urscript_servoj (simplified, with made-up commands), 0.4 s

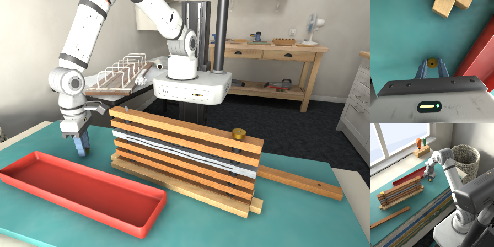R joints 13 49 96 0 35 -125, 613 -130 42, 0 0 -100, 92 38 0, 25. Torso joints 546. Base. Camera 1041 370 429, -84 -30 -45, -34 94 1
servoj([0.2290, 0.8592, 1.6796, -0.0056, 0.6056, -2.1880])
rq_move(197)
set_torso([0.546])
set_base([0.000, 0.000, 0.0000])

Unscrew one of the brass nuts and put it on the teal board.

servoj([0.2270, 0.8661, 1.6848, -0.0112, 0.5861, -2.1765])
rq_move(148)
